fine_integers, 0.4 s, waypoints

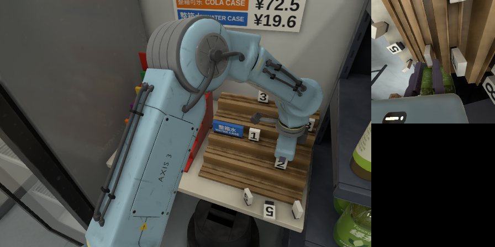R 572 -195 120, 0 -1 -100, 100 0 0, 20. Base. Camera 78 -176 678, 63 36 -69, 41 -91 -11
57233,-19465,11997,22146,22211,-108,2002,0,0,0

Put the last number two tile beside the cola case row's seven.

57052,-19513,9488,22148,22213,-139,2002,-2,-5,0
